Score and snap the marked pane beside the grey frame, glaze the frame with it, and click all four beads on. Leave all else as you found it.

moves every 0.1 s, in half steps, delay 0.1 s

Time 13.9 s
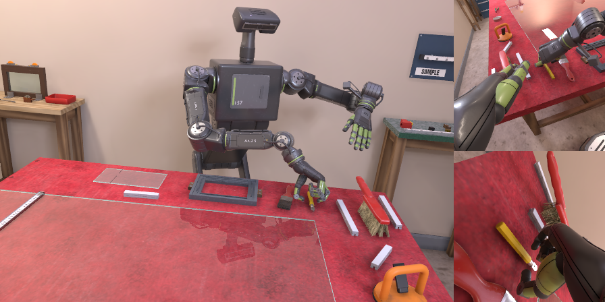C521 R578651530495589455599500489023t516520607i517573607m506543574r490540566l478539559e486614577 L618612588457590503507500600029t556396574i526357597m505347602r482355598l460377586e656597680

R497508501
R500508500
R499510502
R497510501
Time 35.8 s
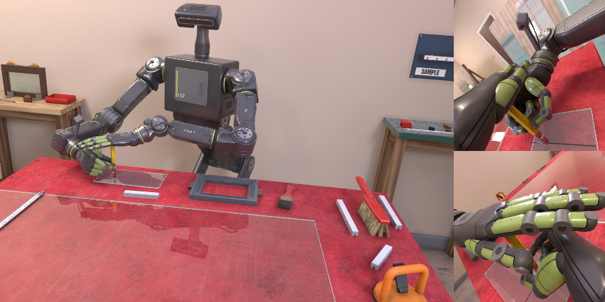C521 R412640562589539522525497403004t517533606i518558608m506546562r490543556l478542551e385626646 L405635561455588484584547528029t556396574i526357597m505347602r482355598l460377586e523615571

R499498519499500498500 L503526518
R500498515 L505526515
hold
hold
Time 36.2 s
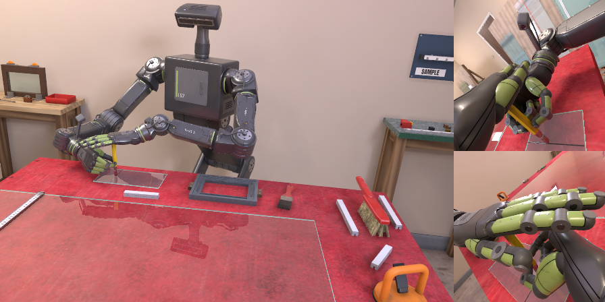C521 R413640565590539522524497403003t517533606i518558608m506546562r490543556l478542551e385628649 L405635565455588484584547528029t556396574i526357597m505347602r482355598l460377586e523616572

Ri501493496
Rt501505498i502492495
R501498502t500503499i501493496 L502526501
R500498506t500504498 L504526505
R500498513t501505498i502492496 L503526512
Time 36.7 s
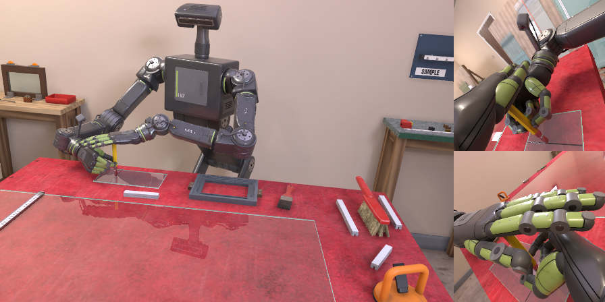C521 R413640566590539522525497403004t517533607i518558608m506546562r490543556l478542551e385628650 L405635565455588484584548527029t556396574i526357597m505347602r482355598l460377586e523616572

R501498518t501504498i502493496 L505526517
R502498520t500503498 L506526519
R501498518t500505498 L503526518
R502498514i501492495 L502526514
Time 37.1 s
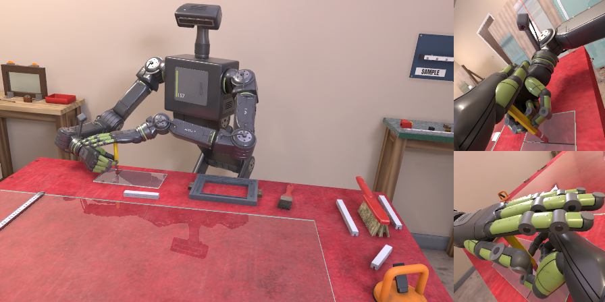C521 R413640569590539522525497403003t517533607i519558608m506546562r490543556l478542551e384631653 L406635569455588484584548527029t556396574i526357597m505347602r482355598l460377586e523618573

R500498508t501507497i501491495 L502526508
Rt501508496i501490494
Rt501509495i501489493
Rt501510495 L504526499
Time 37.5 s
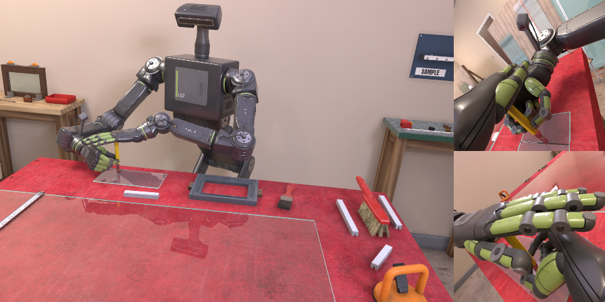C521 R413640571590539522525497403003t517533607i519558608m506546562r490543556l478542551e384631654 L406635570455588484584547528029t556396574i526357597m505347602r482355598l460377586e522618573

hold
R500498506t501506497i502491495 L504526505
R500498513t501503499i501494497 L503526512
R501498518 L503526518
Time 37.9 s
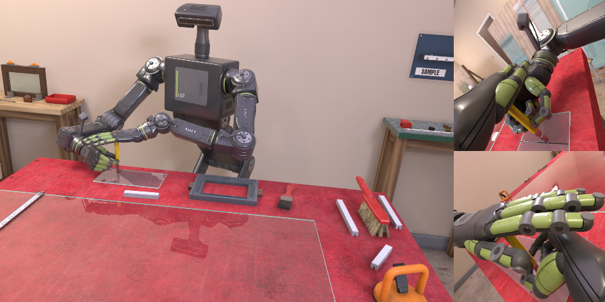C521 R413640572590539522525497403003t517533607i518558608m506546562r490543556l478542551e383632656 L406635571455588484584548528029t556396574i526357597m505347602r482355598l460377586e523619573

R502498520t501504498i501493496 L502526520
R501498518t501504498i501494496 L503526518
R500498515 L504526513
Rt501505498i502493496 L502526508
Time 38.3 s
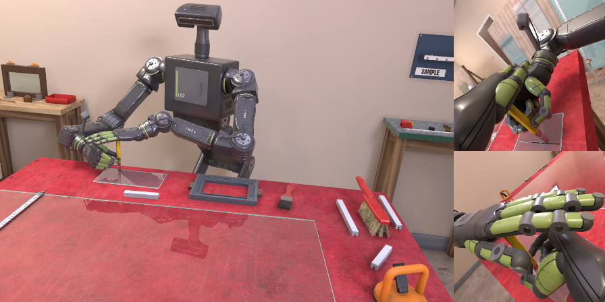C521 R413640575590539522525497403004t517533607i518558608m506546562r490543556l478542551e383634659 L406635574455588484584548527029t556396574i526357597m505347602r482355598l460377586e522620574

Rt501506497i502492495
R502498499t501507497i502491495
Rt501508496i501490494
R502498501t502510495i502489493 L504526499
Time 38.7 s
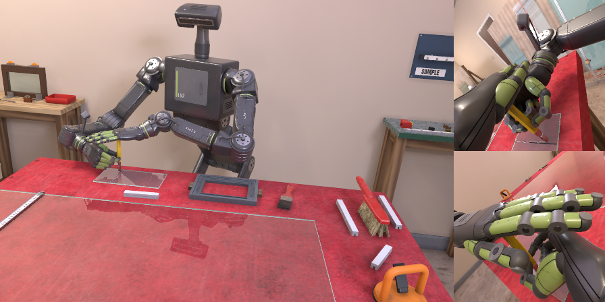C521 R413640576590539522525497403003t517533607i519557608m506546562r490543556l478542551e383634660 L406635576455588484584548528029t556396574i526357597m505347602r482355598l460377586e522621575

R502498508 L504526505e508508506
R504498513 L506524513
R503496518 L507524517
R504496522 L508522519
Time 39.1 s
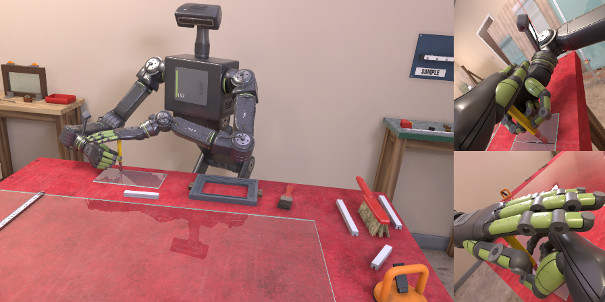C521 R414640578590539522525498403003t518533606i523557608m506546562r490543556l478542551e383635662 L407635578455588484584548527029t556396574i526357597m505347602r482355598l460377586e522621575

R502496522 L507522517
R501496518 L505522515
hold
hold
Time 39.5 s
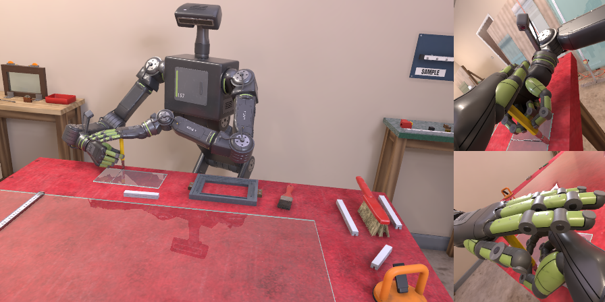C521 R415641582589539522525498403003t518534607i524557608m506546562r490543556l478542551e382636666 L407636581456588484584547528029t556396574i526357597m505347602r482355598l460377586e522622576

hold
L504508499
L504496501
R499488502 L502486499
